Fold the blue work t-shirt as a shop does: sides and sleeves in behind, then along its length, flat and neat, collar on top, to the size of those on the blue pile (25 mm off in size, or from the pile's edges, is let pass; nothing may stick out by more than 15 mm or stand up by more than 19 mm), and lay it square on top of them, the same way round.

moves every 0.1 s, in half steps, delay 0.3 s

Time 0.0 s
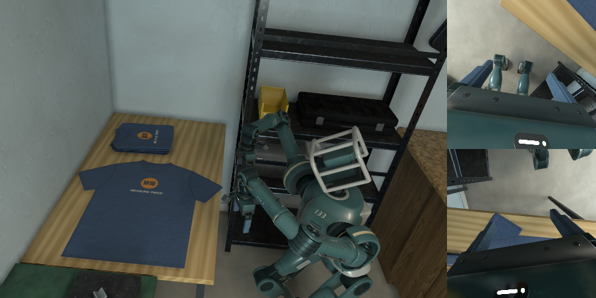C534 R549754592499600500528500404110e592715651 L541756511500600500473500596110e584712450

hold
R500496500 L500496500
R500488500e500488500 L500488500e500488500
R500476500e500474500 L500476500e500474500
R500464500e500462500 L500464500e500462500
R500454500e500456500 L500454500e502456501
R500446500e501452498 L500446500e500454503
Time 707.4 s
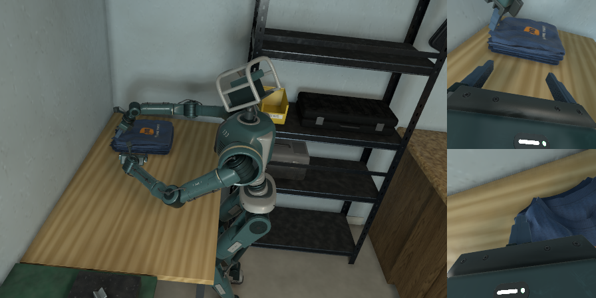C534 R377781688448586503509502600000e480734697 L412779644490536593599507508108e473757542

R511504512
R508502509
R505502507
hold
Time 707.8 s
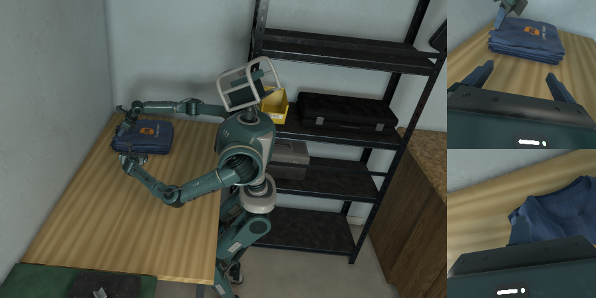C534 R379781691448586503509502600000e482734700 L412779644490536593599507508108e473757542

R502500501
hold
hold
R497504500
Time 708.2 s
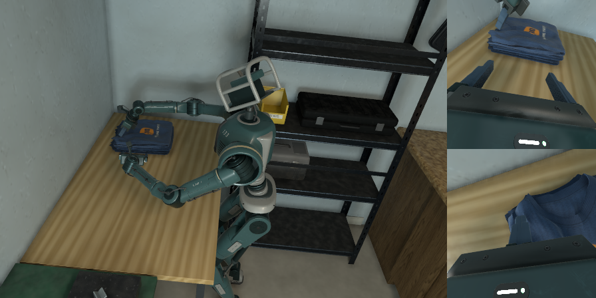C534 R380781692448586503509502600000e483734701 L412779644490536593599507508108e473757542

R496508502
R495510503
R495510503
R496510502
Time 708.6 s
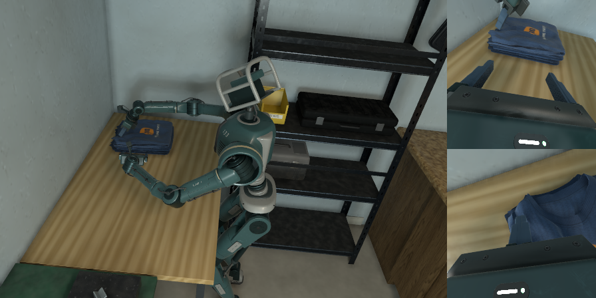C534 R379782692448586503509502600000e483734701 L412779644490536593599507508108e473757542

R496512502
R495510503
R495510503
R495510503
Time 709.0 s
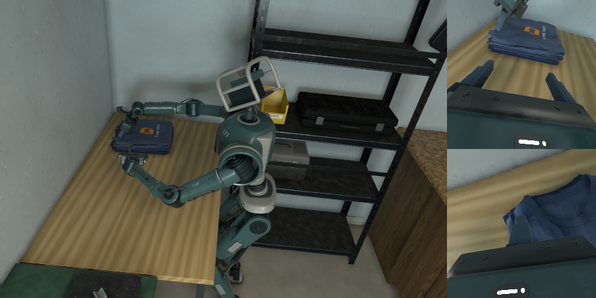C534 R379784693448586503509502600000e482735699 L412779644490536593599507508108e473757542

R496510502
R499506502
R500504500
R500504500
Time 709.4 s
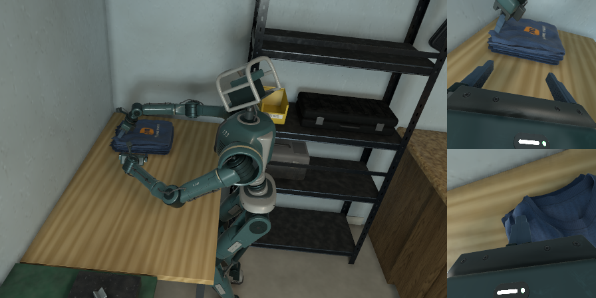C534 R377786694448586503509502600000e481735698 L412779644490536593599507508108e473757542

R500506500
R500508500
R500508500
R498508499
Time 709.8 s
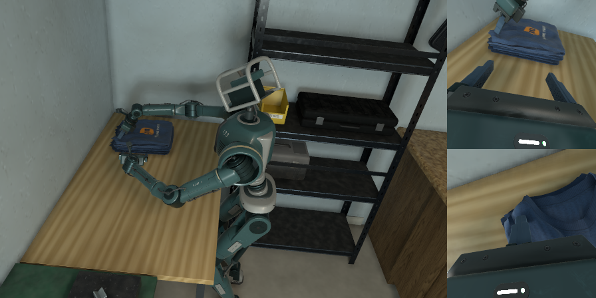C534 R377787694448586503509502600000e481736697 L412779644490536593599507508108e473757542

R497508500
R497510500
R498508499
R497506497
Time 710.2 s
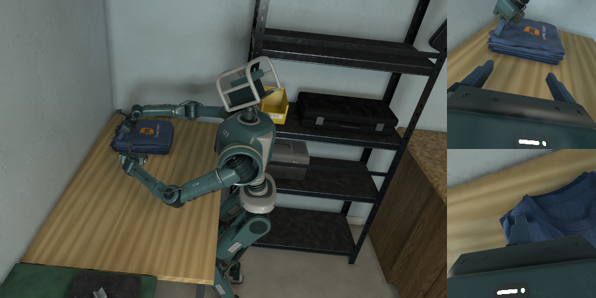C534 R377789694448586503509502600000e481736696 L412779644490536593599507508108e473757542

R494504495
R492504493
R492502493
R494502495
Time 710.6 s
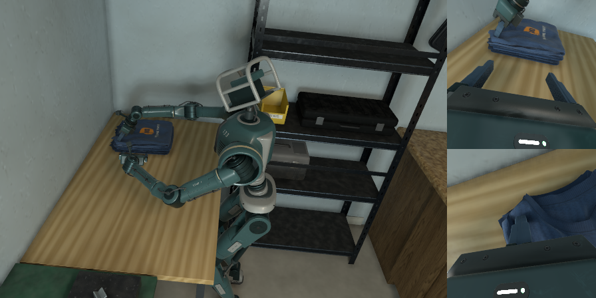C534 R376790693448586503509502600000e480737695 L412779644490536593599507508108e473757542

R495504496
R497506495
R498506496
R500506500
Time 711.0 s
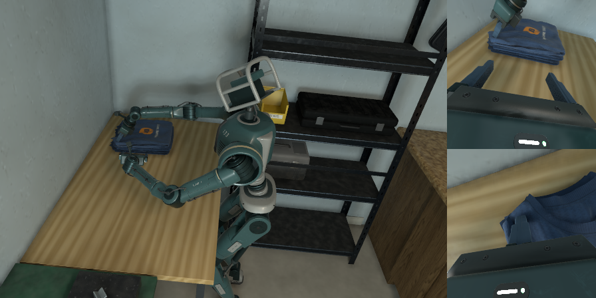C534 R375791692448586503509502600000e479736693 L412779644490536593599507508108e473757542

R500506500
R500502500
R500498500
R500492500
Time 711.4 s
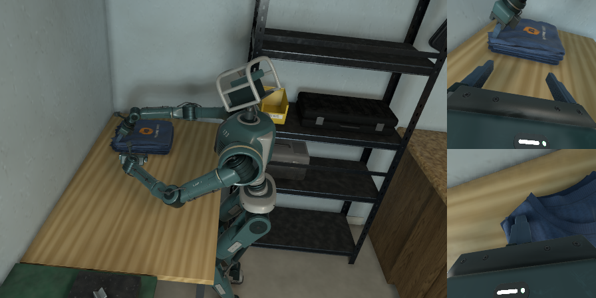C534 R375791691448586503509502600000e478737692 L412779644490536593599507508108e473757542

R500486500
R500480500
R500478500
R503476500
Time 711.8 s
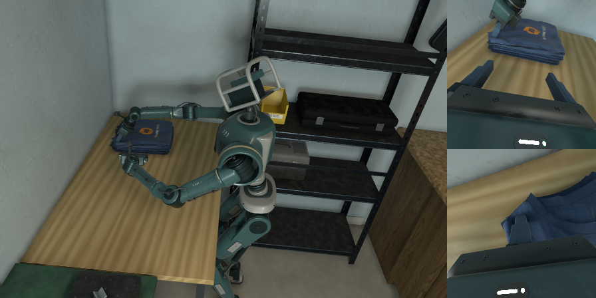C534 R375790691448586503509502600000e478736693 L412779644490536593599507508108e473757542

R506476500
R510478498
R515480497500500497500
R520484496
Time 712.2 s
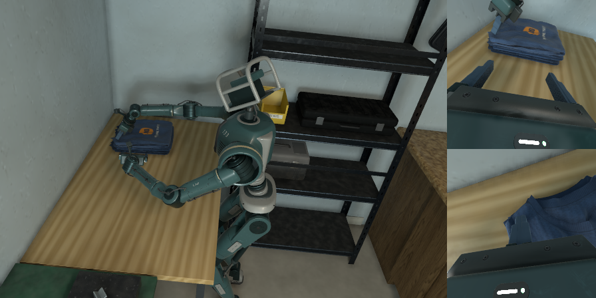C534 R376784691448586503509502600000e479735695 L412779644490536593599507508108e473757542

R520486496500500497500
R521490494500500497500
R522492495500500497500
R520494496
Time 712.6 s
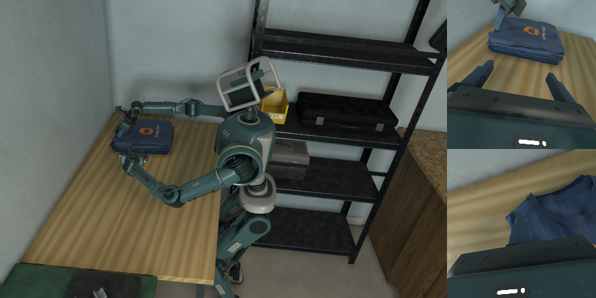C534 R379781691450586503509502600000e482734700 L412779644490536593599507508108e473757542

R515494497500500497500
R511496496
R508498499
R506500500
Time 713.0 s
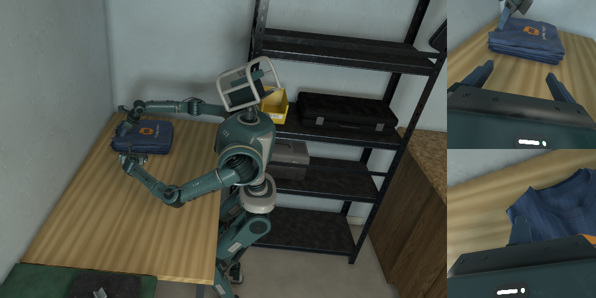C534 R384779690451587503509502600000e484734703 L412779644490536593599507508108e473757542

hold
hold
hold
R497500497
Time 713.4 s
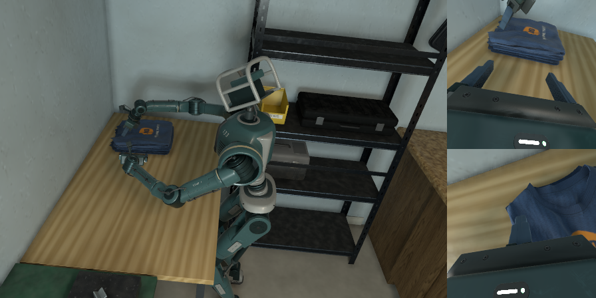C534 R385779690451587503509502600000e485734704 L412779644490536593599507508108e473757542

R494500495
R488500492500500503500
R485500490
R482502487500500503500
R479502485500500503500
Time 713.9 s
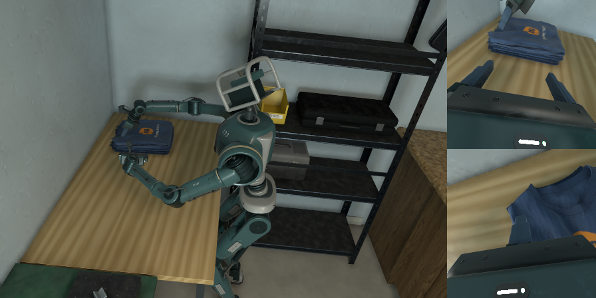C534 R383779689451587503509502600000e484734703 L412779644490536593599507508108e473757542

R477502483500500506500
R477502483
R477504483500500503500
R476506485500500503500
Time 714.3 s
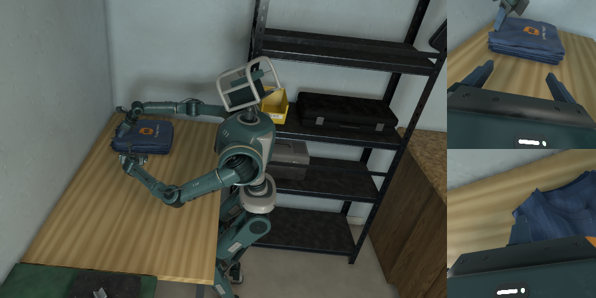C534 R379780685449586503509502600000e481734699 L412779644490536593599507508108e473757542

R478510486
R479514487
R482518490
R485522493
